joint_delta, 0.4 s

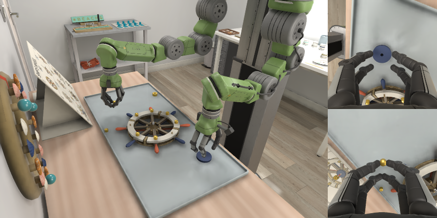R joints -2 18 61 24 133 129 -14, 613 -185 73, 1 -1 -100, -86 51 -1, 10, tips 18 -11 147, 18 15 146, -18 5 146, -18 -6 146. L joints 9 -39 85 66 121 147 -54, 415 248 55, 0 0 -100, 97 24 0, 42, tips 19 29 147, 18 -29 147, -18 -29 147, -18 29 147. Torso joints 661. Base. Camera 881 723 630, -43 -72 -54, -87 50 3

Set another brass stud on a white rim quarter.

R381532451521497509613490t500511495i500483493m500484492r500515492 L500500500500501500500501t500500500i500500500m500500500r500500500 B500500500
